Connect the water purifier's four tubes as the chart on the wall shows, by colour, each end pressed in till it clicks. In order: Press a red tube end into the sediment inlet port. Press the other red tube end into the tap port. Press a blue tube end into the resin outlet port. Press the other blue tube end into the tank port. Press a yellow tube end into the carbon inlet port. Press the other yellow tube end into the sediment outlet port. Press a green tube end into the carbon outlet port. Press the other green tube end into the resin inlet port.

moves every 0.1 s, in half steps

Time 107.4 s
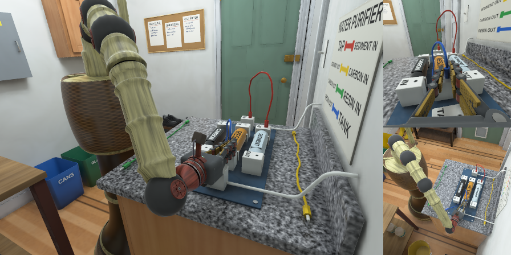C521 R523570381558507581582499442014e448490390

hold
hold
R499504506
R499494506
R499492506
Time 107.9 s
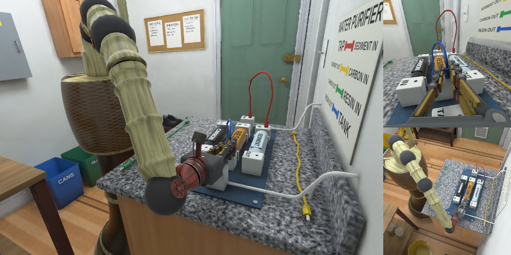C521 R523570381558508581582500442014e448489390

R499492506497500500500
hold
hold
R499494506500500500510
R498496504500500500514
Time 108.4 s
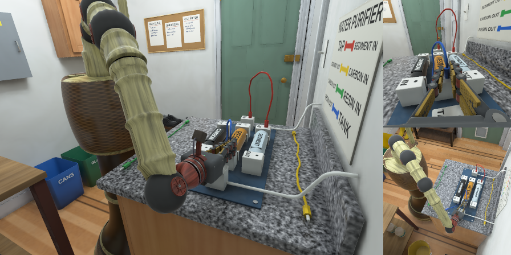C521 R523570381558509581582499442014e448487390

hold
hold
hold
R501498504
hold
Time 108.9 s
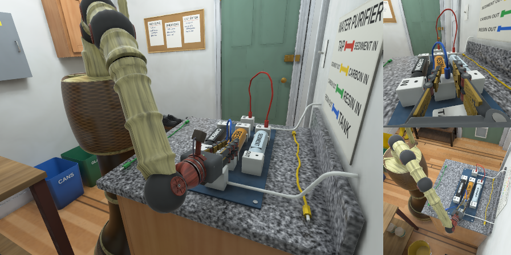C521 R523570381558509581582499442028e448487390

hold
hold
R486496485
R470494467
R452484451500504500500
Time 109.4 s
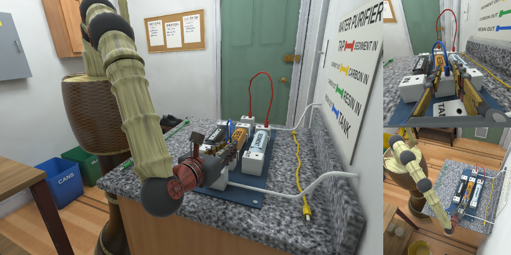C521 R520570378558509581582499442028e446489388

R439470446500508500500
R421464452500518500500
R411464470498530501500
R416470489489536511500
R431476502478534524500
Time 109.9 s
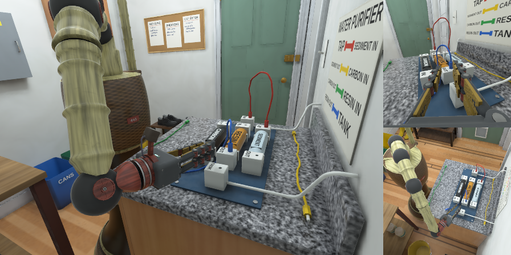C521 R501563367573513568568500427028e430471383

R447482510472528536500
R458488514470524543500
R465490514469522549500
R468494514469520551500
R472496516470520556500
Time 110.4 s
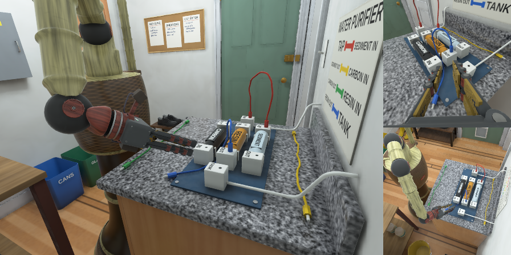C521 R489561370573555541549500413028e423433394

R473498518472520559500
R476502518475518559500
R478508517476516561500
R483516513479516559500
R487522513481514555500
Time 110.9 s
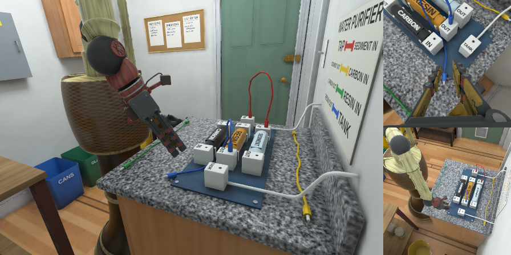C521 R482563374540591515533501406028e432410411

R489534511484510548500
R492546509488508540500
R494550509492506529500
R498546507495502516500
R498532504
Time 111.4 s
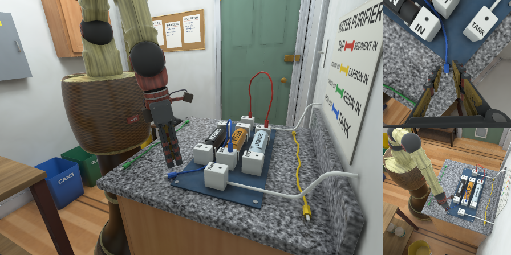C521 R480575376511599504526501403028e445412413

hold
hold
hold
hold
hold
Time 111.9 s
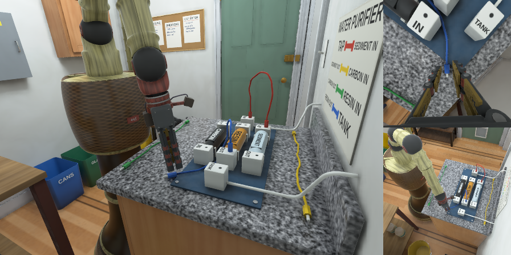C521 R480577376511599503526501404028e446414412

hold
R500498500
R500498500
hold
hold
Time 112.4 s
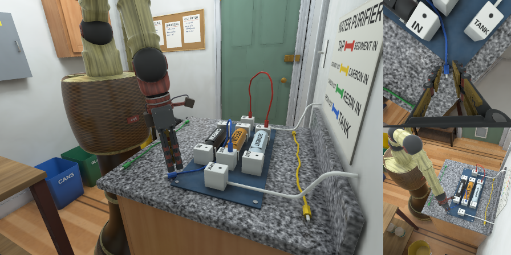C521 R480577376511599504526501404028e446414412

R498504504492502503500
R498510507485502507500
R499514511482502509500
R501512512483502508500
R502520506488502504500
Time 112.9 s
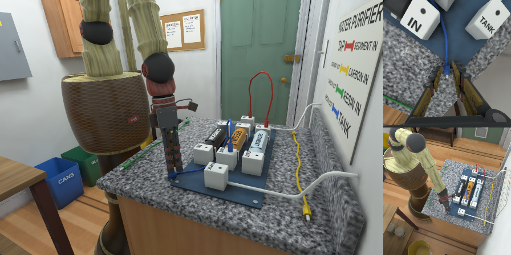C521 R480581377505600492525491404028e451415415

R501528502
R499526498
R499518498
R497508500
R497502502
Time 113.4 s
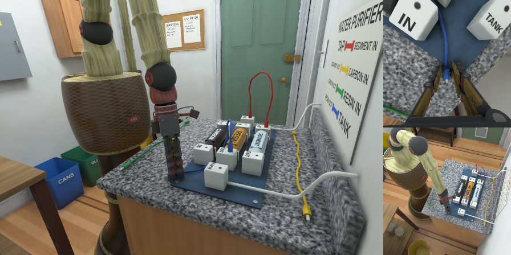C521 R481586376505599490525489404028e453419414

hold
R497502502500500500471
hold
hold
hold
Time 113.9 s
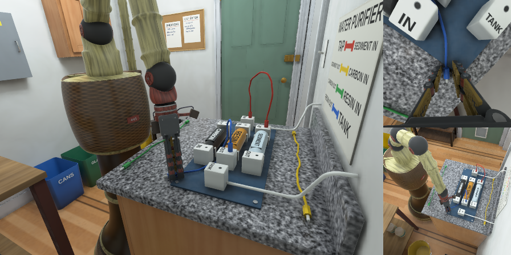C521 R481586376505599489525488404025e453419414

hold
R496502505503500500500
hold
hold
hold
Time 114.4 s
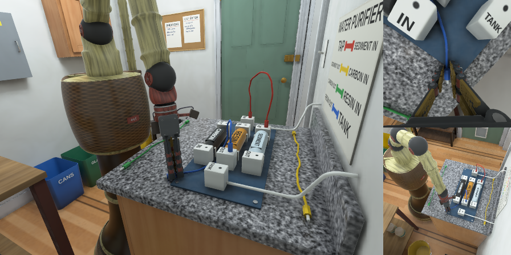C521 R481586376506599490525489404014e453419413

hold
hold
hold
R498472507
R500444507502500499500
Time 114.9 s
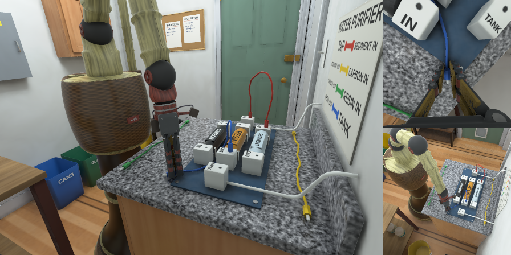C521 R481583376505599490525489404014e453418414

R506426501503496490500
R506432498506494485500
R510436493507494480500
R513440490509492478500
R517444489511490471500
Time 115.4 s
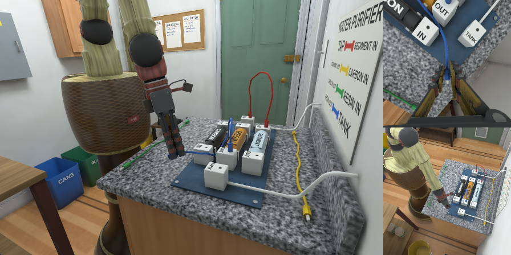C521 R483568376518598495528490404014e443407418

R520446487515488463500
R525448483516486455500
R529450478521482449500
R533454477525482443500
R537460472527482439500
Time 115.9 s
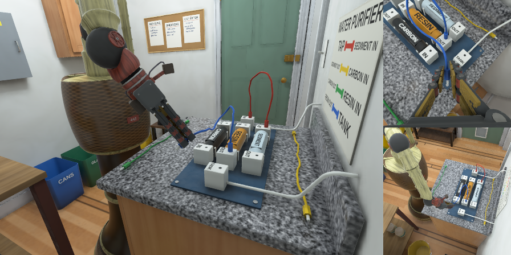C521 R491555371556581518538494408014e429411413

R538468474528482438500
R536474475531482441500
R536480478532484443500
R538488481532484446500
R539494482532486446500
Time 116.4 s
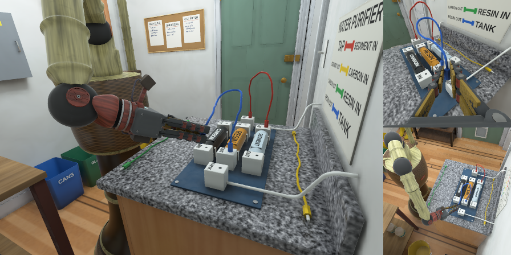C521 R501550364581537546551497414014e426437394

R541504481532488450500
R539514482532490453500
R533530487525492463500
R524544492516496475500
R514544499509500486500
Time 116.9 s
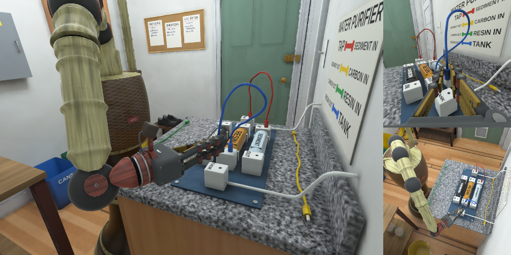C521 R510558359582501557557499418014e431474384

R507536502
R501520504e500552510
hold
hold
hold
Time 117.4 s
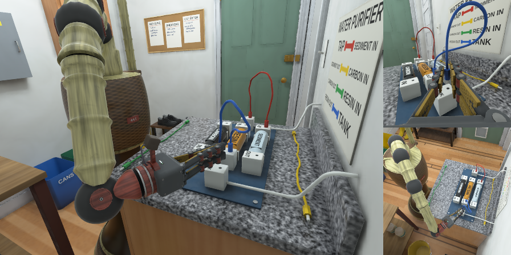C521 R510562359583499556556499417014e431483386

hold
hold
R501502504
R501506504
R501510504
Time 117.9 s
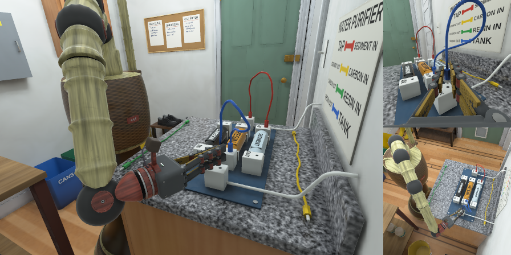C521 R511563359582499557557499418014e431484386

R500506503
R500502503498500501500
hold
hold
hold
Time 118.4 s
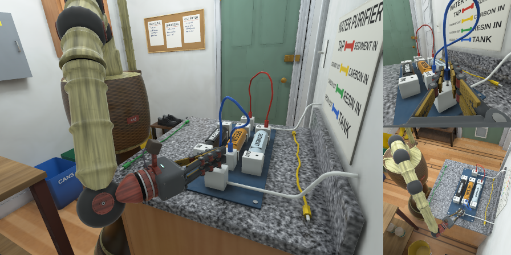C521 R511565359582500557557498418014e431485386

hold
hold
hold
R499496506
hold
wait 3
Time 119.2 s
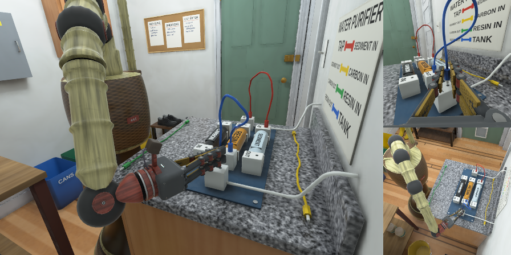C521 R511564359582500557557498418014e431485386

R500498503
R500502503
R500504503
R500506503
R500506503
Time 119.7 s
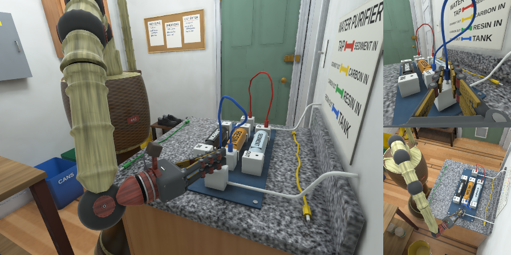C521 R511566359582500557557498418014e431487386

R500508503
R501508504
R501504504
hold
hold
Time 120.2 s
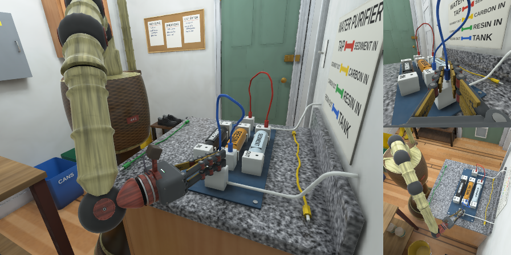C521 R511567359582499557557498418014e431489386

hold
hold
R501504504
R501508504
R501514504
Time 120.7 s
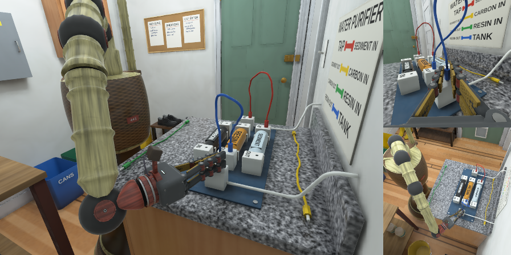C521 R511568359582499557557498418014e431490386

R501518504
R501520504
R501516504
R501514504
hold
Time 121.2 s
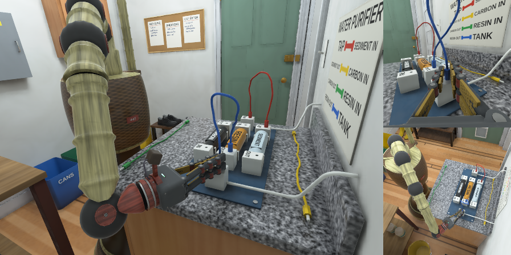C521 R511569359582498557557498418014e431493386

hold
hold
hold
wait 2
R502502506
R502494506
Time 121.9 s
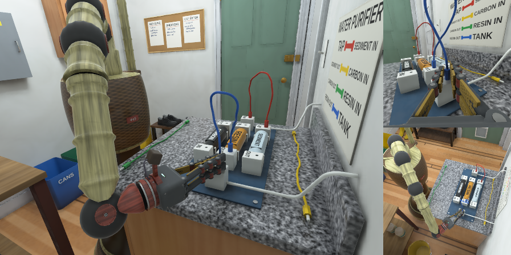C521 R511569359582498557557498418014e431493386

R502492506
hold
R499492506
R499492506499500498500
hold
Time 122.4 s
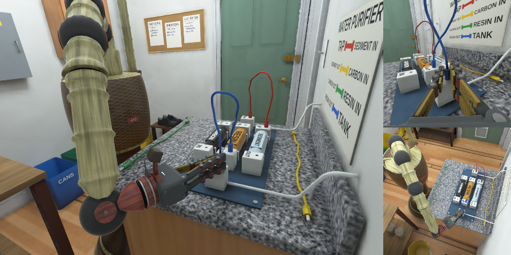C521 R511569359582500557557498418014e431490386

hold
R501494504500500500510
R501496504502500499514
hold
hold
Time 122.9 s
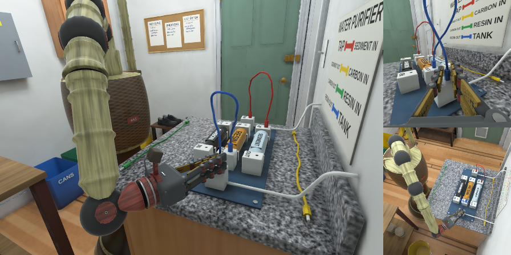C521 R511569359582499557557498418021e431490386

hold
hold
hold
hold
hold
R481496492
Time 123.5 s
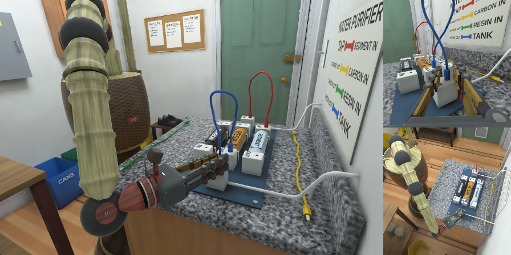C521 R511569359582499557557499418028e431491386

R465494477498500501500
R460480458495498504500
R472466446490496510500
R502460446483492521500
R532464456473488531500
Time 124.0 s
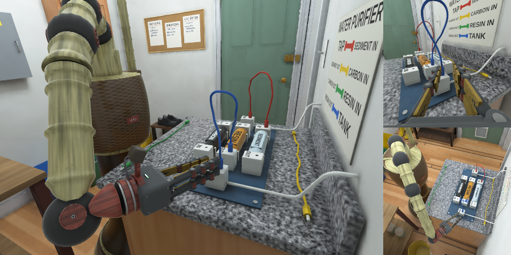C521 R504565348580509559559498419028e427488383

R555468470467486536500
R564472481465486537500
R565476493464486535500
R566478500461486535500
R566480507460488533500
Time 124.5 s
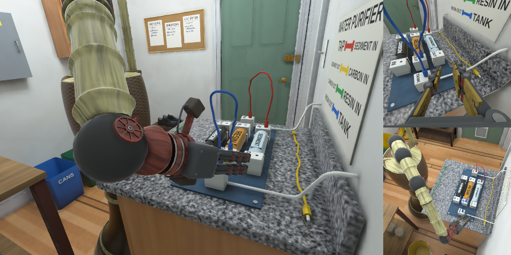C521 R519559342566546560569495428028e440471386

R568482516460488530500
R568484523459488529500
R569488528458488527500
R570490532458488527500
R568494539459490526500
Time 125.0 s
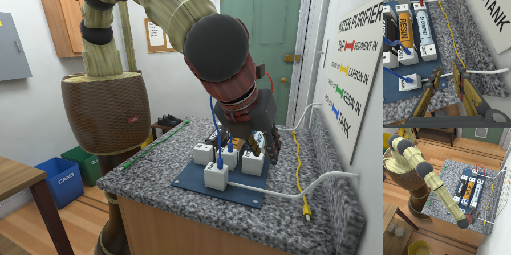C521 R538557347541582541580490441028e456453398

R567498545458490524500
R565502549459490522500
R566506553459490519500
R564512557461492518500
R563522563462494516500
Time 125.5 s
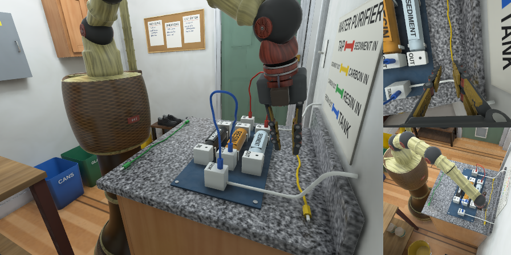C521 R556559360522597511587486452028e472442416

R561532564467494516500
R550546555476496511500
R536552540486498505500
R517548519
R508534507
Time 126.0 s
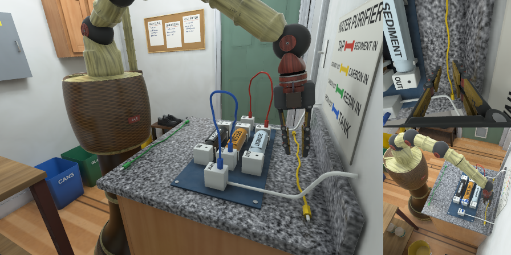C521 R569570372513599493589485458028e483448427

R498516501
R497502502
hold
hold
hold
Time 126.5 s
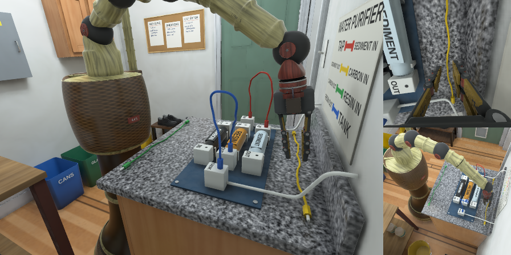C521 R569573372514599493589484458028e483450427

hold
hold
R493496498
R493496498
hold
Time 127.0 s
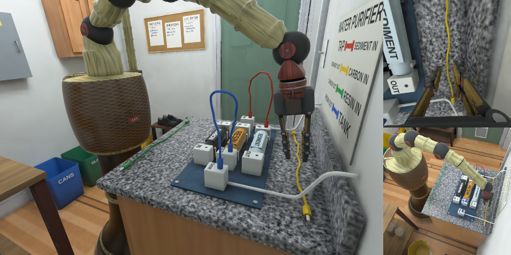C521 R569573371514599494589485458028e483450427

hold
R505512496503500508488
R511528491508500517500
R511544491509502521500
R508544494508502517500
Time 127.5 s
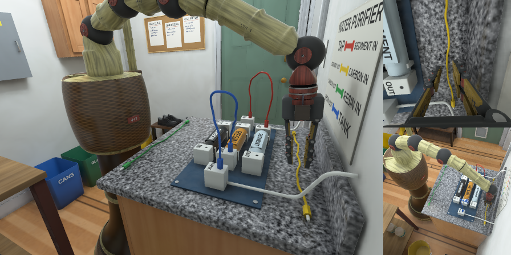C521 R571578370504600498590495457028e487465425

R500536500504500509500
R494524505
R491514504
R492510503e497568502
R494508502
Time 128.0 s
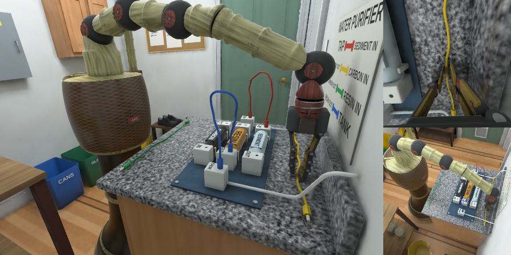C521 R572586370500600500590500457016e489479425

hold
hold
R494494502500500500484
hold
R492494503
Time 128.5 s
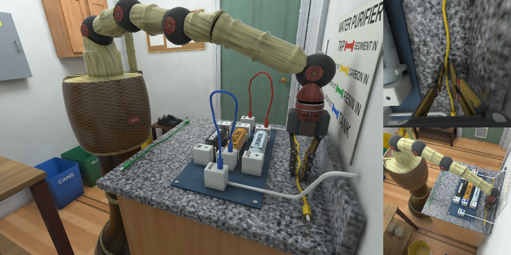C521 R572587369500600500590500457016e488482425

hold
hold
hold
hold
hold
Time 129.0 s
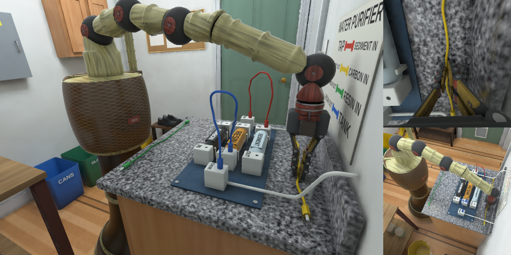C521 R572587369500600500590500457005e488481425

hold
hold
R498494517
R506492534500502500500
R510490556500504500500
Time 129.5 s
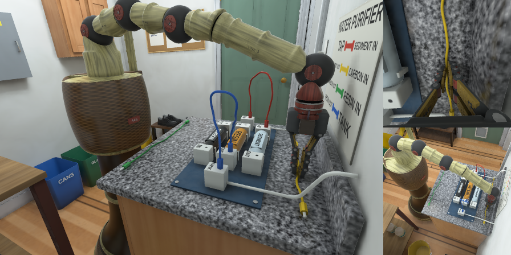C521 R572587371500600500590500456005e489480426

R508490567500506500500
R497492562499508498500
R485496547500508500500
R483498523
hold
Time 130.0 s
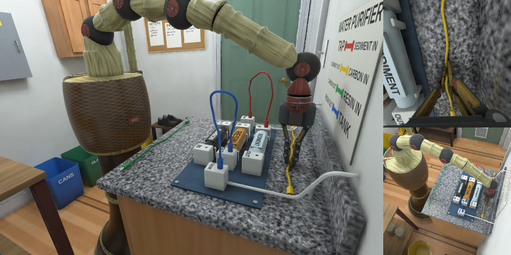C521 R573586385500600499587500451005e490469432

hold
R496498501
hold
R495494504499500498510
R494494502499500498509
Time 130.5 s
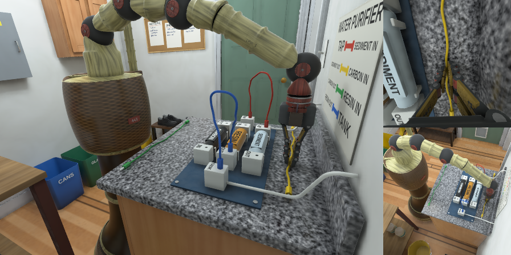C521 R573586385500600499587500451005e490469432

hold
hold
hold
hold
hold
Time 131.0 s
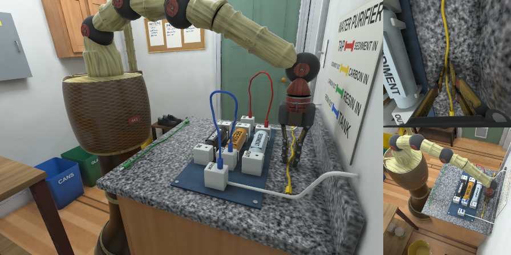C521 R573586385500600499587500451014e490469432

hold
R492470493500500500514
R488446481
R475430451497500502500
R456438426494500505500
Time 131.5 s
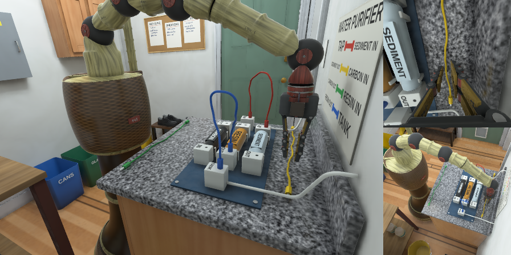C521 R570577379499600498587500451023e488463431

R445456401488498507500
R444476397484498509500
R451498409486498508500
R464510430491498504500
R474520457
